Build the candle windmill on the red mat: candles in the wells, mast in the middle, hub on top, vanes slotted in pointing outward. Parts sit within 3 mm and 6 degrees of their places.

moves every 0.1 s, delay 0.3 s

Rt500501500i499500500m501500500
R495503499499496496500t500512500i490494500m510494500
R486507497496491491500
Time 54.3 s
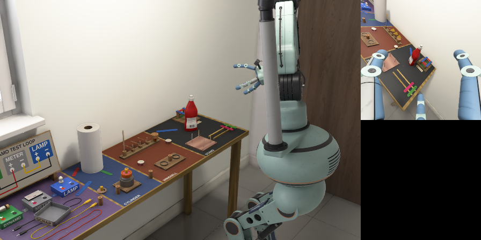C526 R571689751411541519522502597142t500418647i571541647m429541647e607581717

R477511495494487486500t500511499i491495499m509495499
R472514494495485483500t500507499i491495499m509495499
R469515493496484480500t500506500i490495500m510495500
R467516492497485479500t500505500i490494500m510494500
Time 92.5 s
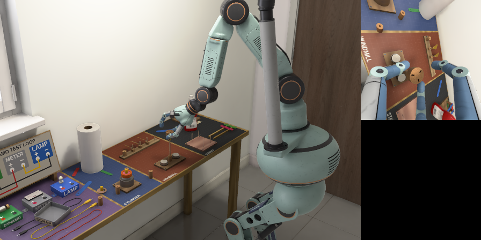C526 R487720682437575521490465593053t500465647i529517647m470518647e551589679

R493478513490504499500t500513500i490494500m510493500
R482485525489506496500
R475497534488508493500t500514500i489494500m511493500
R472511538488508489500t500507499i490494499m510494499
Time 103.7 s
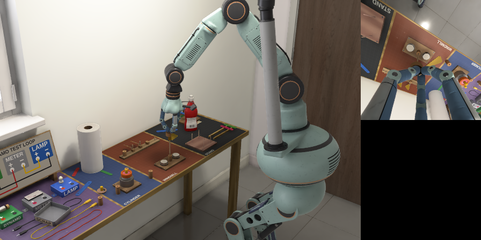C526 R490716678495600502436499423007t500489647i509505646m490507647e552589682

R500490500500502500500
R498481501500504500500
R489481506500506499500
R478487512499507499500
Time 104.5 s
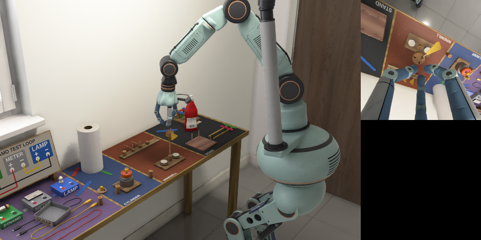C526 R484709682496600502429499430016t500484646i514508647m486508646e553588682

R459531522500511500500
R460532522499512500500
R460533522499512500500
R463531521500511500500
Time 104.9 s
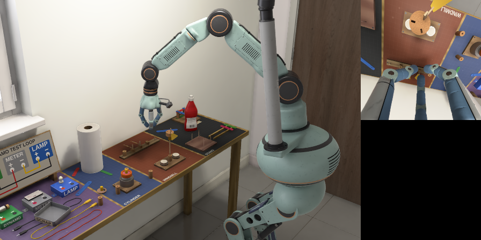C526 R468718691499600502419500441016t500484646i514508647m486508646e538602686

R470530516500509500500
R478528512500507501500
R487526507500506501500
R495523503500505500500
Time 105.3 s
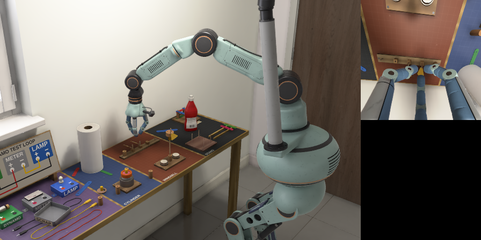C526 R449733701501600501410501457016t500484646i514508647m486508646e525623690

R498514500500503500500
R499505500
hold
R501500500
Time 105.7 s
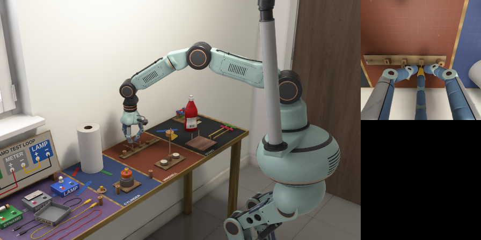C526 R445743703502600500406502465016t500484646i514508647m486508646e520637692

hold
hold
hold
R500505500t500502500i497498499m502498499
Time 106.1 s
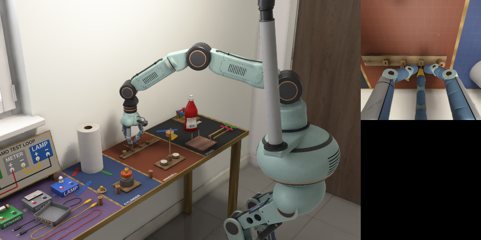C526 R445744703501600500406501465016t500484646i514508647m486508646e519638692

R500511500501501501500t500505498i493496497m506496497
R499513500t500501499i497499499m502499499
R499511499t500504498i495497497m505497498
R500507499t500499501i501500501m499501501
R500502500t500503500i497498499m503498499
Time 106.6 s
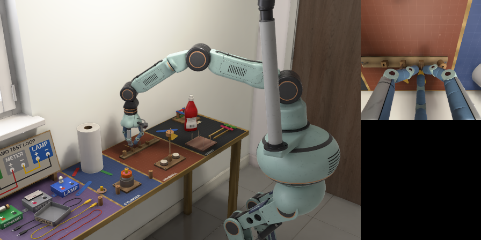C526 R445746703501600501406501466011t500486646i511506646m488507646e519639692

Rt500502500i497498499
Rt500503501i499499502m501499502
Rt500498501i503502502
R500500500m501500502
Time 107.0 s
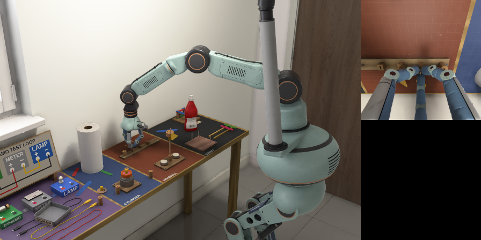C526 R445749703500600501406501466005t500489645i508504645m491505645e518641691

Rm504498500
hold
Ri499500500m501499500
Rt500504498i495497497m504498497
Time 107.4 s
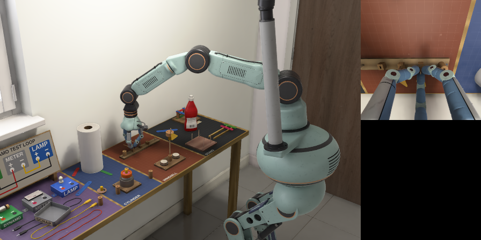C526 R445749703500600501406501466006t500488646i510506646m492505647e518641691

Rt500504500i496498500m502499500
hold
Rt500501501i502501501m498501501
Rt500501499i497498498m503498498
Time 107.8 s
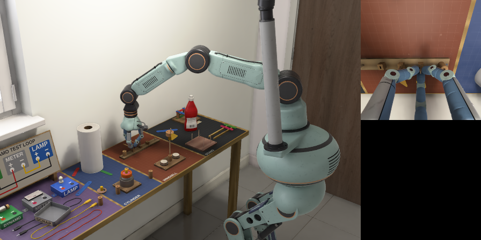C526 R445749703500600501406501466002t500489646i509505646m495503646e518641691

Rt500502498i496497497m504497497
R500499500t500503499m505497498
R500493500t500503499i497498499
R500487500
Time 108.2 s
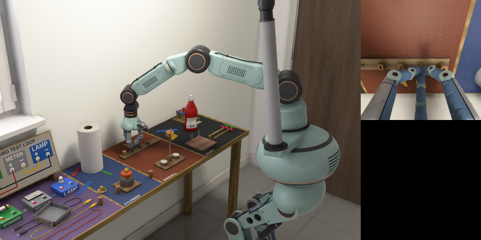C526 R445749703500600501406501466001t500490646i508505646m495503646e518641691

R501485500i496497498
R501486500t500503499
R500491500t500504498
hold
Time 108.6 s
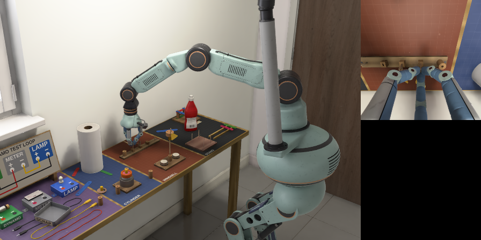C526 R445746703500600501406500466000t500491646i507504646m497501646e519639691

hold
Ri496496497
hold
hold
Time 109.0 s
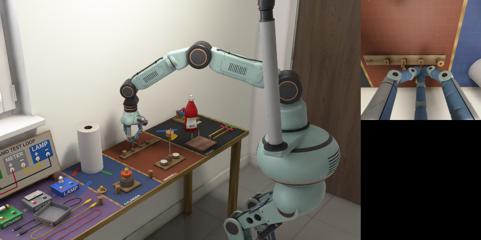C526 R445743703500600501406500466000t500491646i507504646m497501646e520636691

R509491495500496499500
R519481490499492498500t500503499i497496498
R527471485499488498500
R533466482499485497500
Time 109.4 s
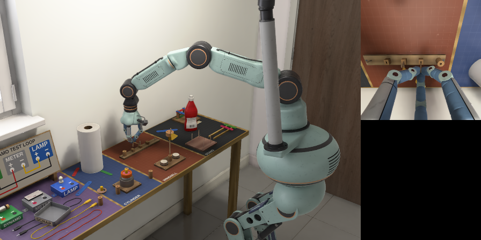C526 R445742703500600501406501465000t500491646i506504646m497501646e520637691

R536463480500484496500
R537463480499484495500i496495497m503498498
R537462480499484495500t500505497i495495497
R537463481499484496500
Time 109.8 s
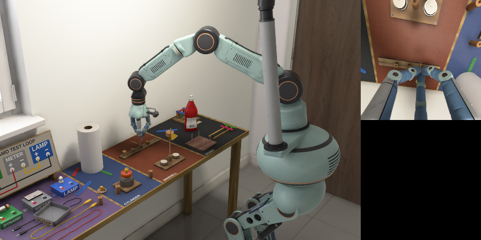C526 R457730696503600500415503448000t500491646i507504646m497501646e526620689

R535464481499484496500
R532469483499486496500
R526481485499491497500
R519496489500496498500
